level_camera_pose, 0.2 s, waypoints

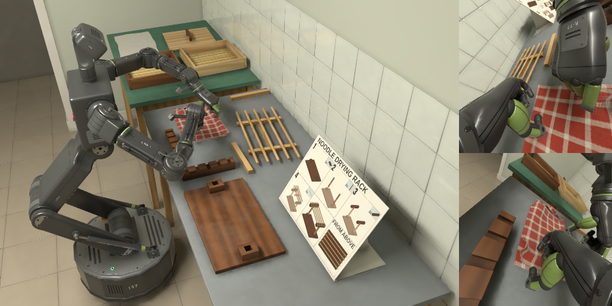R -208 1138 1720, -1 100 3, -14 -3 99, 25, tips 16 19 106, 16 75 108, 7 44 74, -10 40 66, -21 39 60. L -125 1101 1818, 10 99 -4, -82 11 56, 25, tips 16 -19 106, 16 -74 108, 6 -43 74, -10 -40 66, -21 -39 59. Base. Camera 1166, -2 59 81, 100 3 0
R448785680499600503486497599025t500500500i500500500m500500500r500500500l500500500 L469775705510599496418511556025t500500500i500500500m500500500r500500500l500500500 B500500500

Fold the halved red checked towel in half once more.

Rr500500499 L478775696503600499425503566025r500500499
